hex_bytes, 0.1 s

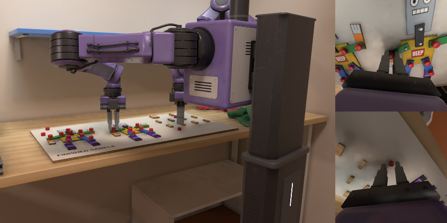R 55 271 1183, -1 100 0, -5 0 -100, 25. L -207 286 1123, 0 100 0, 98 0 22, 15. Base. Camera 321, 0 19 98, 100 -1 0

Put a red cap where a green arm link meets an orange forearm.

7F0806866800800800BCE800800800800800800AEA800800800
